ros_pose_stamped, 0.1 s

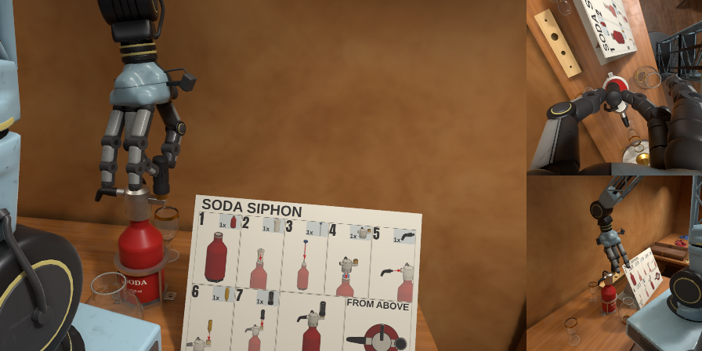R 467 40 322, -7 -20 -98, -98 21 3, 21, tips 0 -24 175, 30 94 176, 0 20 178, -30 96 176. Camera -153 -309 632, 88 22 -43, 27 -96 7
pose: {position: {x: 0.4667, y: 0.0400, z: 0.3217}, orientation: {x: 0.628, y: -0.771, z: 0.056, w: 0.091}}
gripper: {position: 0.0207}
thumb: {thumb_x: 0.0000, thumb_y: -0.0240, thumb_z: 0.1754}
index: {index_x: 0.0303, index_y: 0.0945, index_z: 0.1765}
middle: {middle_x: 0.0000, middle_y: 0.0200, middle_z: 0.1776}
ring: {ring_x: -0.0303, ring_y: 0.0959, ring_z: 0.1762}

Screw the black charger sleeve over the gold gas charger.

pose: {position: {x: 0.4679, y: 0.0396, z: 0.3206}, orientation: {x: 0.477, y: -0.872, z: 0.039, w: 0.100}}
gripper: {position: 0.0062}
thumb: {thumb_x: 0.0000, thumb_y: -0.0074, thumb_z: 0.1693}
index: {index_x: 0.0303, index_y: 0.0944, index_z: 0.1765}
middle: {middle_x: 0.0000, middle_y: -0.0059, middle_z: 0.1667}
ring: {ring_x: -0.0303, ring_y: 0.0956, ring_z: 0.1763}
